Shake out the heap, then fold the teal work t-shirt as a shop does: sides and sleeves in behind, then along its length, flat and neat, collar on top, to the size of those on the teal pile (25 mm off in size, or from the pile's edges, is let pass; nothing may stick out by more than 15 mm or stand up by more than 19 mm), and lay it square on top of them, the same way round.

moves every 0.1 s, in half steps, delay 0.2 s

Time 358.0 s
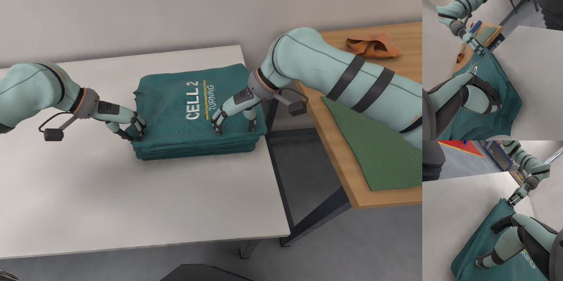C554 R504595324500600500400500496062t513502605i518577605m504577606e580558277 L441597324500600500403500477006t513470605i518451605m503451605e368557267 E518542

R502504498
R502506498
R502506498
R502508498i500499500m499500500 Li501501500
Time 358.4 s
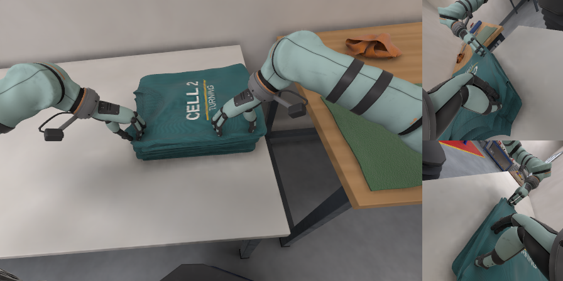C554 R504596324500600500400500496062t513502605i518577605m504577606e579559277 L441597324500600500403500477006t513470605i517451605m503451605e368557267 E518542

R502496498
Rm499500500
Rt500499499
hold
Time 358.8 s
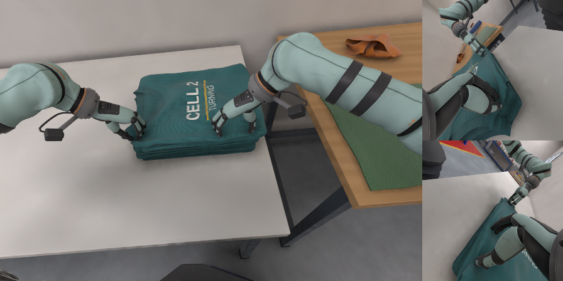C554 R504595324500600500400500496062t513502605i518577605m503577605e579559278 L441597324500600500403500477006t513470605i518452605m503451605e368557268 E518542

hold
hold
R502494498 L500490498
R502486498t500500501m501500500 L500482498
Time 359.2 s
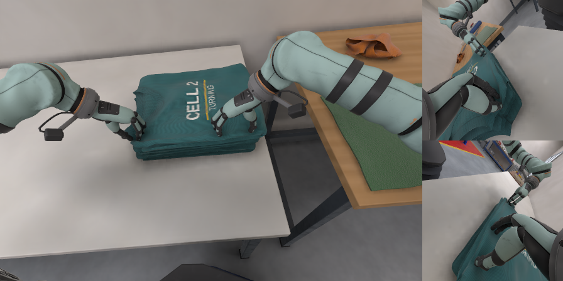C554 R504596324500600500400500496062t513502604i518577605m503577605e579559277 L441597324500600500403500477006t513470605i518452605m503451605e368557267 E518542

R502476498 L502474496
R500468496 L502468496
R500466496 L500466496i500499500
R500470496 L500466498
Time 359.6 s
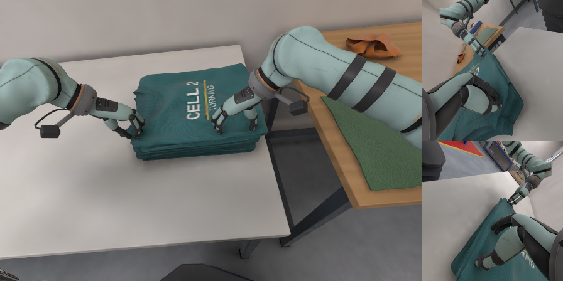C554 R504592324500600500400500496063t513501605i518576605m504577605e580556278 L441593323500600500403500477006t513470605i518452605m503451605e368554267 E518542

R502470498 L500466498
R502472498 L500468496
R502476498 L502472496
R502482498 L502480496
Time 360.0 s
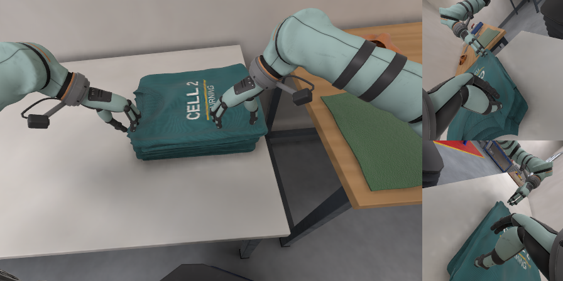C554 R504587324500600500400500496062t513502605i518576605m504577605e580553278 L441587324500600500403500477006t513470605i518451605m503451605e368551268 E518542

L500488498
R500496496
hold
hold
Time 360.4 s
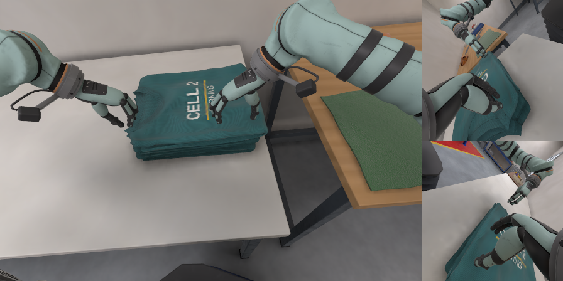C554 R504583324500600500400500496062t513502605i518576605m504577605e580551278 L441583324500600500403500477006t513470605i518451605m503451605e368549268 E518542

R504494492500502500500t500497500i500504500m500503500 L511494509t500503500i500498500m500498500
R509492487500504502500t500494500i500507500m500506500 L525492524500502500500t500508500i500492500m500492500
R511490479500504502500e508504499 L538490538t500513500i500487500m500488500e523482556
R514488473498504502500e523498491 L547488549t500515500i500485500m500487500e532510570
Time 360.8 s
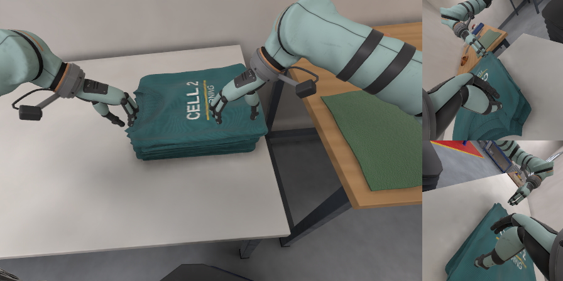C554 R505583323500600500400500497065t512500605i518578605m504578605e582551278 L443583326500600500403500478008t513471605i518450605m503450605e370546272 E518542

R514488473500506502500 L551488555502502498500m500490500
R512490471500506502500 L553490555502504500500m500494500
R512488469500506502500 L553492555
R514488469498506502500 L555492554502502500500
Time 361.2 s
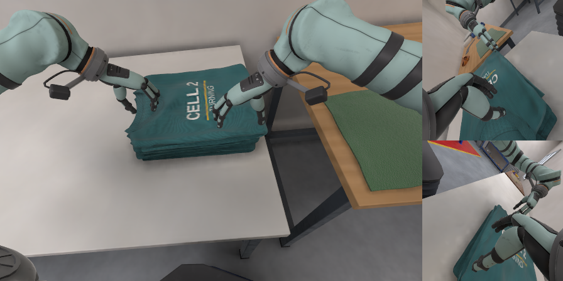C554 R506581318499600500400499502075t512496605i518583605m504583605e587550275 L453581336500600499402500479037t513485605i518435605m503436605e379550287 E518542

R516488469498506502500 L557492554502504498500
R514490469500506502500t500497500i500503500m500504500 L555494554t500502500i500499500m500498500
R514490469500506502500t500494499i500506499m500507500 L555496554502502500500t500507500i500493500m500493500
R514490469500506502500 L555498554502502500500t500510500i500490500m500490500
